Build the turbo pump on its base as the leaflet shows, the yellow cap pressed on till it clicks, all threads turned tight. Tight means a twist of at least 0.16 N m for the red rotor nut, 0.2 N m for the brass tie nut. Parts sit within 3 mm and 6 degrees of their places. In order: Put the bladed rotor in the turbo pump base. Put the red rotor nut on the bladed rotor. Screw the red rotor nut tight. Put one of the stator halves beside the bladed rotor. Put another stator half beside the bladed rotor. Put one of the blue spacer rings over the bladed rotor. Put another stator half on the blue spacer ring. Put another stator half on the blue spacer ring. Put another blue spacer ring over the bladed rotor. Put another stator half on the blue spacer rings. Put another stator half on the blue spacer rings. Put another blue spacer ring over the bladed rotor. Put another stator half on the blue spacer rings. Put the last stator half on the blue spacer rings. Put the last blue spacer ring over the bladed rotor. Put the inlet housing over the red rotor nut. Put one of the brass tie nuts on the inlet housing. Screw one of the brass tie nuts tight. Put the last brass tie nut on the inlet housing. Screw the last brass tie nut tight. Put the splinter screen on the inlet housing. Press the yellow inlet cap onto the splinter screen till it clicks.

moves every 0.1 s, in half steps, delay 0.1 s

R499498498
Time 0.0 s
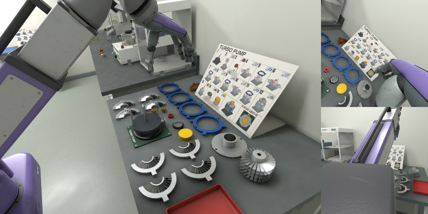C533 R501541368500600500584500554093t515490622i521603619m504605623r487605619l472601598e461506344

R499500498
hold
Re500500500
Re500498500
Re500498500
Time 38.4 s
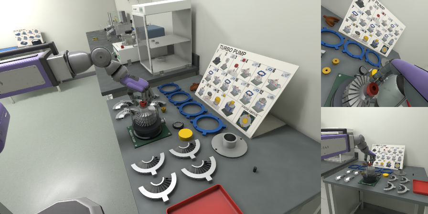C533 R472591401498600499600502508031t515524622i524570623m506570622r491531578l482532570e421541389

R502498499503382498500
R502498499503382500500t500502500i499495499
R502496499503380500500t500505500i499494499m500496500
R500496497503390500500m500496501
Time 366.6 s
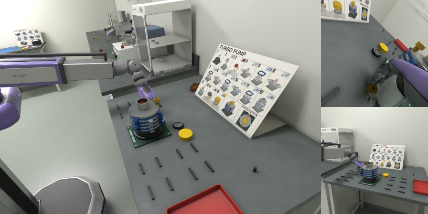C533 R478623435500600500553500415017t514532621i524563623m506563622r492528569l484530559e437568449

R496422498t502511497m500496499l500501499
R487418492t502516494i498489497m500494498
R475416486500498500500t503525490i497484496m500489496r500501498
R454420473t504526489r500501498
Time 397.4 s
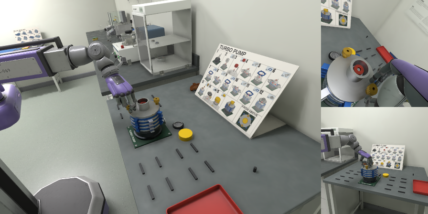C533 R459591396498600500574501433029t515525622i524569623m506569623r491531577l482532569e412541411

R500496497502422496500t500505500i500496500m500495500
Rt500504500i500497500m500495500
R500498500502524499500t500504499i499498500m500499500r500500499
R498500501501574502500t502521492i498490497m499491496r500499497l501500498
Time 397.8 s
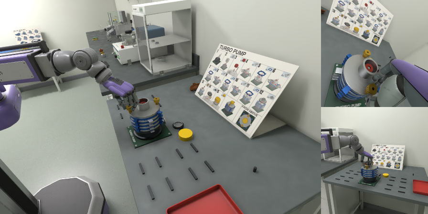C533 R459591396499600499598500480021t515528622i524564623m506564623r491531579l482532570e407541400

R498500501500604500500t504535483i497482494m499484492r500499496l501499496
R500498500499614498500t505533483i497481494m499484492r500499496l502499496
R502498499499616498500i497481494m500483493r500499496l502499496
R502498499498616501500t505531484m500484493r500499496l502500496
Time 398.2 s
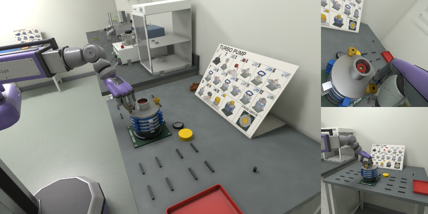C533 R459591396499600501571501429015t514532621i524563623m505562622r491530575l483532567e412542412

R502498499498614501500t505529486i497483495m500486494r500499496l501499496
R502498499498616501500t504523491i498488497m499490496
R502498499498616501500t502510497i499495499m500496498r500500499l500500501
R499498498500612503500t501500500i500501500m501500500r500501502
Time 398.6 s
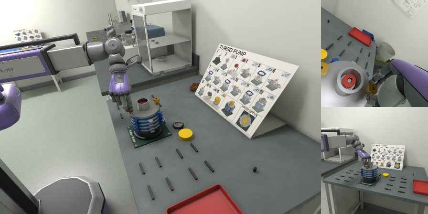C533 R459591396501600501501501400016t514532621i524563623m506562622r492529572l484530562e430541421

R499498498500580503500t501500500
Rt501500500i500501500m500501500l500500502
R499498498501510502500t501500500i500501500l500500501
Rt501499499i500502500m499502499
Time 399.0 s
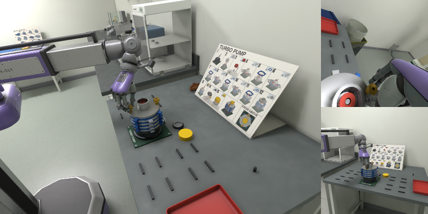C533 R459591396500600500449500414020t513529622i524564623m507565623r492530574l483531564e445541420

Rt501495499i500505500m500504500r500500501l500500502
Rt502496499m500504500r500500502
R500500500500478500500t501497500i500503500r500501503l500500504
R500500500500438500500t501500501l499500503
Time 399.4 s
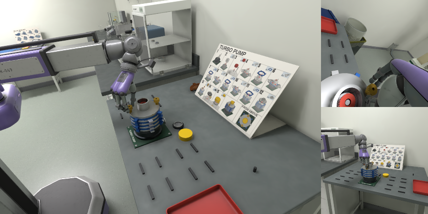C533 R459591396500600501449501414028t514526621i524569623m507568622r492530575l483531565e445541419

R497498500500404500500t500501501
R497498500499388498500r500500501l500501502
R497498500499386498500l500502503
R498498501500386497500l500501502
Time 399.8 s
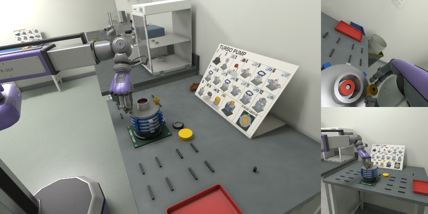C533 R459591396499600501500501400029t515526622i524569623m507569622r492531577l482531568e431541420

R498498501500386497500l500501502
R497498500500386497500
R497498500500388497500t500504500i500497500m500497500
R497498500500388497500t500505500i500495500m500496500
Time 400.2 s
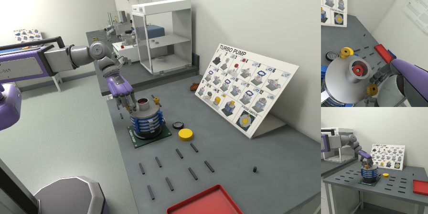C533 R459591396498600500570501429028t515526622i524569623m507569622r492531578l482532570e413542412

R499496498500410497500t500505500i500495500m500496500
R500496497502450496500t500504500i500495500m500496501
R500498500502506496500t501511496i499495499m499496499r500500498l500500499
R500500500502562499500t503528487i498487496m499489494r500499496l501499497
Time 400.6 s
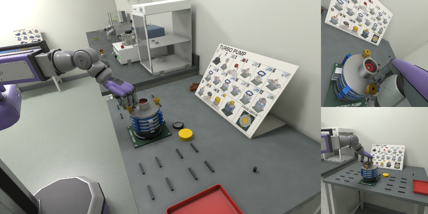C533 R459591396499600499598501479020t515529623i524564623m507565623r492531579l482532570e407542400

R500500500500598500500t504536481i497483494m499484492l501499496
R502498499500612500500t504531485i497485495m500487494r500499496l502499496
R502498499499616498500t505531485i497483495m499485494r500499496l502499496
R502498499497616500500t505530486i497484496m499486494r500499496l501499496
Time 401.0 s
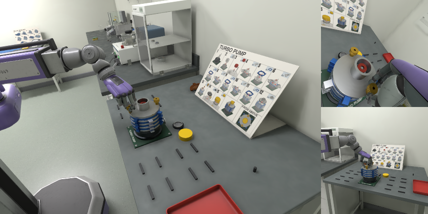C533 R459591396499600501574501433015t514532621i524563622m506563622r492530575l483531566e411542411

R500498497498616501500t505527488i497486496m499488495r500499496l501499496
R500498497498616501500t504522491i497490497m500491496r500499496l501500497
R500498497500616503500t502512496i499495498m500496498r500500499l500500499
R499498498500616503500t500501500i501500500m501500500r500501502l500500502
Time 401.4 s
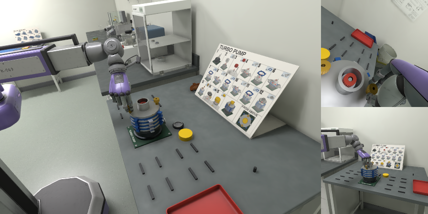C533 R459591396501600501506501400016t514532622i524563623m505563622r492529571l484530561e428542421

R499498498500592503500t499500500i501500500m500501500
R499498498500552503500t500500499
R499498498500494503500t501500500i500501500m499500500
R499498498500438500500m500501500
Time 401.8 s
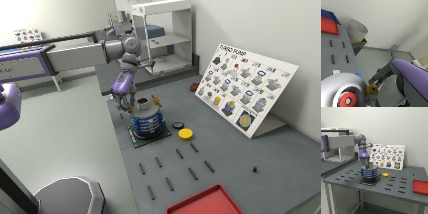C533 R459591396500600500449500414020t513530622i525564623m505565622r492530573l484530563e445542420

R497498500500402500500t501496500i500505500m500505500l500501501
R497498500500388500500t502495499m501506500r500500503l499501504
R497498500500386500500i499503500m501504500r499501503l499501504
R498498501500386497500t501499500i499501500m501501500r499501503l499501505
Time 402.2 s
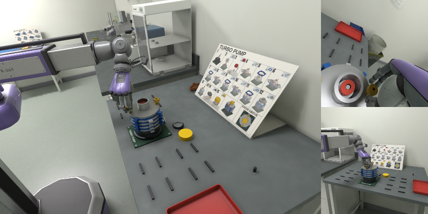C533 R459591396499600500500500400027t514526622i525568623m505569622r492530574l483530564e431542421

R498498501500386497500m500499500r500501502l499502504
R497498500500386497500l500501502
R497498500500386497500t500503500i500498500m500498500r500500501l500501503
R499498498500388497500t500505500i500496500m500496500
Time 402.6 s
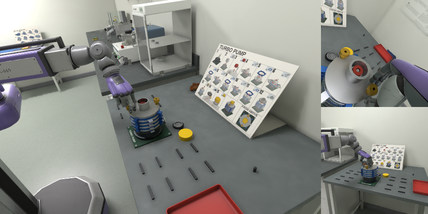C533 R459591396499600500570501428029t515525622i524568623m506569622r492531577l482532569e413542412

R499496498500410497500t500505500
R500496497502450496500t500504500i500496500m500496500
R500498500503506498500t500499500i500497500m500496501
R500500500502560499500t501516495i499493499m500494498r500500498l501500499
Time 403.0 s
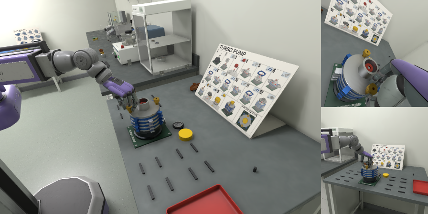C533 R459591396500600499598500479021t515529622i524565623m506565622r491531578l482532570e406542400

R500500500500598500500t503529487i498487496m500489494r500499496l501499496
R500500500500612500500t504532485i497485495m499487493l502499496
R500498500500614500500t505532485i497483495m499485493r500499496l502499496
R502498499498616501500t506533484i497481494m499484493r500499496l502500496
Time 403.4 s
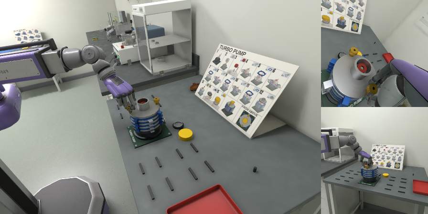C533 R459591396500600501574501433016t514532621i524563623m506563622r491531576l483531567e411542411

R500498497498616501500t506532484r500499496l501499496
R500498497498616501500t505528487i498485496m500487495r500499496l501499496
R500498497498614501500t502515495i499493499m500494498r500500499l500500499
R500498497500614503500t500501500i500501500m500501500r500501502l500501502
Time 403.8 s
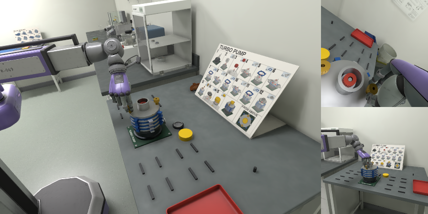C533 R459591396501600501506501400015t515532622i524562623m505562622r492529572l484530562e428542420

R499498498500590503500t500500499l500500503
R500498500500552503500t501500499i499502500m500501499l500500502
Rl500500501
Rt501500500i500502500m500501500
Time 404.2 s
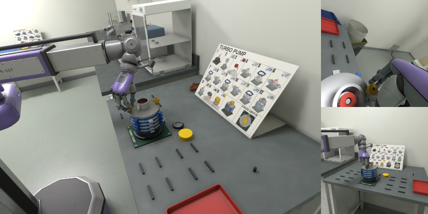C533 R459591396501600500449500414020t513529622i524564623m505564622r492530574l484530564e445542420

Rt501497500i500507500m500504500
Rt501496500i500507500m500504500
R499498498500488500500i500502499m500502500
R499500498500450500500m500501500r500500502l500500503
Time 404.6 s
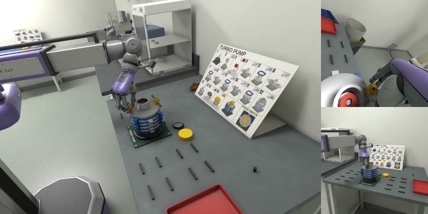C533 R459591396500600500448500415027t515527621i523570623m505568622r492530574l483531564e446542420

R497500500500412500500i500498500m501500501r500501503l499501504
R496498501500390500500l499501504
R497496500500386500500t500501501m501500501r500501502l499502504
R498498501499386498500l500501502
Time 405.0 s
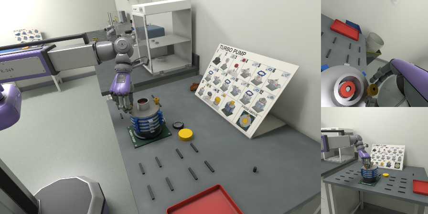C533 R460592396499600500484500401028t515525621i524569623m506569622r492531576l483531567e433542421

R498498501500386497500l500501502
R497498500500384497500
R497498500500386497500t500503500i500497500m500497500
R497498500500386497500t500506500i500494500m500495500l500500501
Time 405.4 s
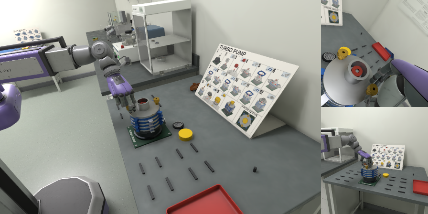C533 R459591396499600500566501425027t515526622i523569623m506569623r492532578l482532570e414542413

R499498498500398497500i500494500m500495500
R498496497500438497500t500504498i500497499m500498499
R499496498502488499500t502521492i499490498m499491496r500499497l501500498
R497498500502546499500t504534482i497482494m499484492r500499496l501499496
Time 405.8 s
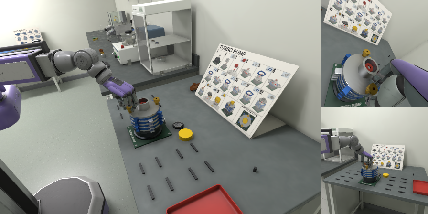C533 R459591396499600499597501476020t515529623i524564623m506564623r492532578l482532570e407542401

R500498500502588499500t504535482i497481494m499483492r500499496
R500498500500610500500i497481494r500499496l501499496
R500498500500614500500t504533483i497480494m500484493r500499496l501500496
R500498497498614501500t504531485i497482495m500486494r500499496l501500496
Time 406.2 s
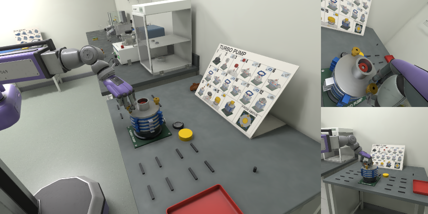C533 R459591396499600500583501445015t515532621i524563623m505562622r492531575l483531566e410542410

R500498497498614501500t503527487i497485495m500488495r500499496l501500496
R500498497498614501500t503523490i498488496m499490496r500499496l501500496
R499498498498614501500t502515495i499493498m500495498r500500498l500500498
R499498498500616503500t501504499i500499500m500499500r500500501l500500502
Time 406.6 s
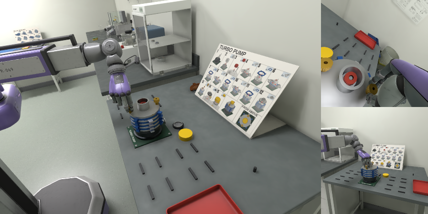C533 R459591396501600501513501401016t514531622i523562623m506562622r492529570l484531560e427542420

R499498498500602503500t501500500i500501500m500501500r500501503
R499498498500564503500
R499498498500514503500t501500499i500501500m500501499
R497498500501454502500i500501500
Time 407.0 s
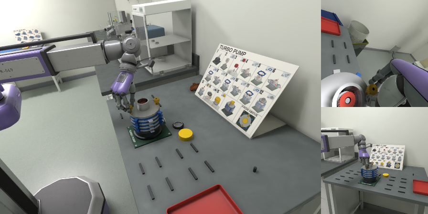C533 R459591396501600500450500413020t513529622i524564623m506564622r492530572l483531562e444542420

R497498500501410502500t501498499i500504500m500503500
R497498500500390500500t501495500i500506500m500506501r500500502l499500502
R498498501500388500500t501496500i500504500r499501503l499501504
R498498501500386500500t501498501m500503501l499501505
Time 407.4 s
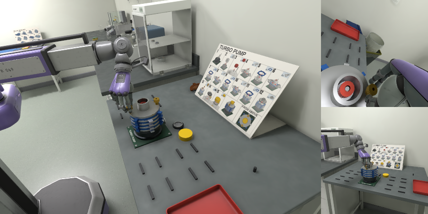C533 R459591396499600500494500400026t515526621i524567623m506567622r492530572l483531562e433542421

R497498500500386497500t500501500m501500500r499501504l500501506
R497498500500384497500m500499500
R497498500500386497500t500503500i500496500m500498500r500500502l500501504
R499498498500384497500t500505500i500493499m500495500
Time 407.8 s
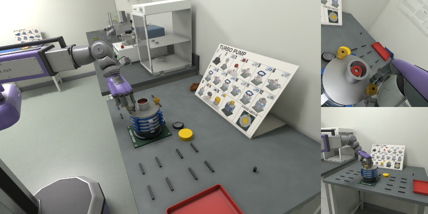C533 R459591396498600500565501424029t515525622i524569623m507570623r491531578l482532569e414542413

R499498498500400497500
R499496498502438496500t500504500m500495500l500500501
R500498500500488497500t500504500i499500500m500496500
R498498501502546499500t501511496i499495499m500495498r500500498l500500499
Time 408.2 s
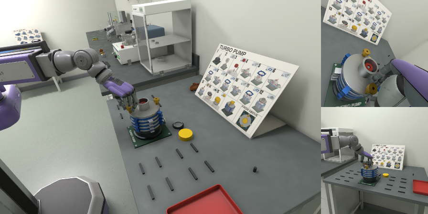C533 R459591396499600499598500478021t515529622i524564623m506565623r491531579l482532570e406542401

R498500501503588500500t503526489i498487497m499489495r500499496l501499497
R500500500500608500500t504532484i497481494m499484492l502499496
R502498499497614500500t505533482i497480493m499483491r500499496l502499496
R502498499497614500500t506535480i496479492m499482490r500499496l502500496
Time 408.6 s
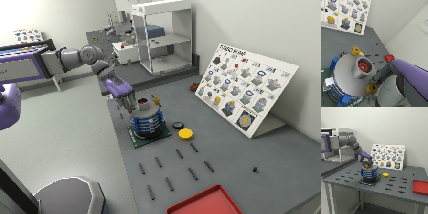C533 R459592396499600501577501437016t515532621i524563623m506563622r491531576l482531567e410542410

R502498499498614501500t506534481i496480493m499483491r500499496l501499496
R500498497498614501500t506533483i497482494m499485493r500499496l501499496
R499498498498614501500t504522491i499488497m500490496r500500498l501500498
R499498498500614503500t501506498i500497499m500498499r500500501l500501502
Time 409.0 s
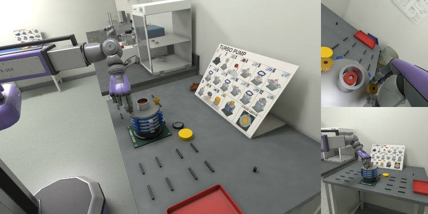C533 R459592396500600500512500401016t514532621i523563622m506562622r491530572l484530562e427542420

R500498497501600502500t500500499i499501500m500501500r500501502l500500502
R500498497500564503500t500500499i499501500l500500502
Rt501500500m500501500l500500501
R497498500501506502500t501500500i500501500
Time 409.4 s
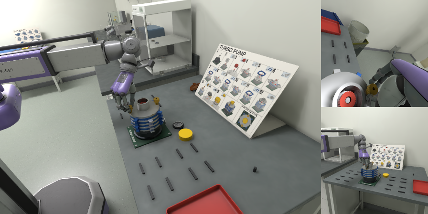C533 R459592396500600500450500413020t513529621i524564623m506564622r492530573l484531563e445542420

Rt501498500i500504500m500503500
Rt501498500i500505500
R499498498500498500500t501498500i500503500
R499498498500470500500t501498500r500500501l500501502
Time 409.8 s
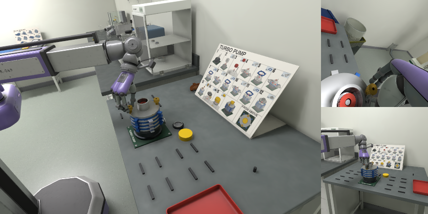C533 R459591396500600500448500415025t514527621i524567623m506567622r492530574l483531564e445542419

R500498500500428500500m500501500r500500502
R498498501500398500500r500501503l499500503
R497498500500388500500l499500502
R497498500499386498500t500500501m500501501r500501502l499501505
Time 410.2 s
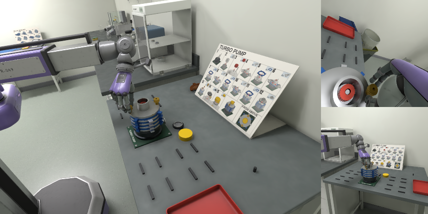C533 R459591396499600500485500401027t515526621i524569623m506568622r492531576l483531565e435542421

R497498500500386497500
R497498502500386497500
R497498500500386497500i500501500m500499500
R497498500500384497500t500504500i500498500m500496500
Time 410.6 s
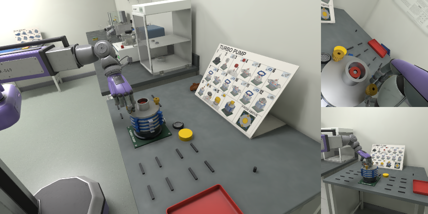C533 R459592396498600500558501418028t515526622i524569623m506569623r491532578l482532570e416542415

R499498498500388497500t500506500i500497500m500494500
R499496498502416496500m500494500
Rt500505500i500497500
R500498500502518499500t500500499i500497500m500500499
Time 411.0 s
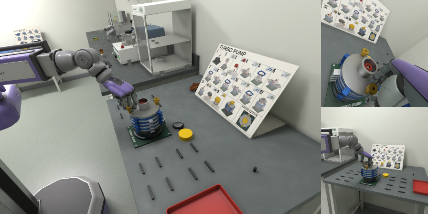C533 R459591396499600499597501476021t515529622i524566623m506564623r492532578l482532570e407542401

R500500500502570499500t500500499i500497500m500500499
R501500502500602500500t501506498i499500500m500496499
R500498500500614500500t503523492i499492498m500488496r500499497l501500498
R500498500498616501500t505536482i497483494m499480491r500499496l501499496
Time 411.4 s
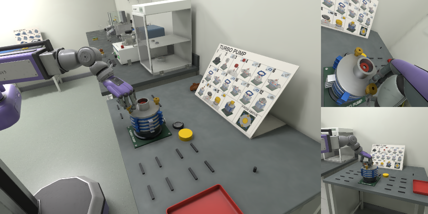C533 R459591396499600501584501445020t515529622i524565623m506564623r492532578l482532570e409542408

R501498502497616500500t507541477i497479493m498478489r500499496l502499496
R503498500497614500500t507538480i497481494m498480490r500499496l502499496
R503498500498614501500t507533484i498484495m498483492l501500497
R504498502500614503500t506516494i499494498m496491496r500500499l500500499
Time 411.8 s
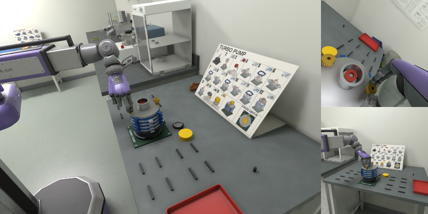C533 R459591396500600500522500402014t510532621i523562622m511561623r492531574l483531565e424542419

R504498502500614503500t505499500i499502500m498500500r500501502l499500502
R503498500498586501500i499502500m499500500
Rt504499500i500502500m499500499
R502498499501482502500t503500500m499500499
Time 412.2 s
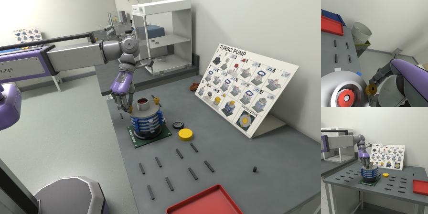C533 R459591396500600500453500412019t510530621i523564622m509563623r492531575l482531565e444542420

R500498500501430502500t502499500i500502500m499501499
R500498500500400500500t501497499i500503500m499502499
R497498500499390498500i500502500m499502499
R497498500500386497500t500499500i500500501
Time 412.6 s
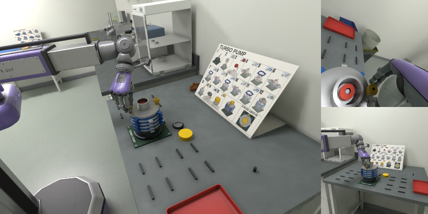C533 R459591396499600500485500401023t513528622i523566622m508565623r492531575l482531566e435542421

R497498500502386499500t501499501m500503501r500500501l500501502
R498498501502386499500t502500501i500501500m500502501r500500502l500501504
R497498500500388497500i500499500m499501501r500500502l500501505
R497498500500386497500t502504500i500495499m499496500l500501503
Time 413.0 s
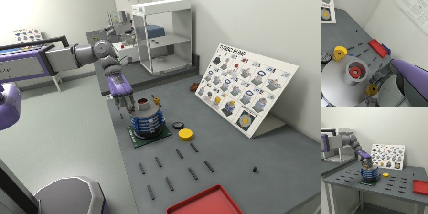C533 R459591396498600500550501413026t513526622i524567623m507568623r492531576l482531567e416542415

R499498498500388497500t501505500i500495500m499495500
R500496497502416496500t500505500m500494500
R499496498502460496500t500501500i500501500
R500498500502518499500t501512496i499494499m500495498r500500499l500500499
